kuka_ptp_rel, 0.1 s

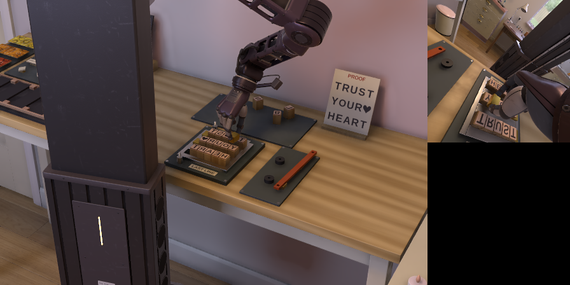R joints 13 61 -68 103 -101 70 59, 165 -244 896, 0 0 -100, -90 43 0, 9, tips 13 24 104, 13 55 105, 6 37 53, -8 34 49, -18 33 44. Torso joints 899. Base. Camera -1359 -616 1858, 81 23 -53, 27 -96 -1

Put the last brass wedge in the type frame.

PTP_REL {A1 2.92, A2 -2.58, A3 -4.80, A4 1.79, A5 -1.89, A6 -0.08, A7 3.98}
GRIP(0.0)
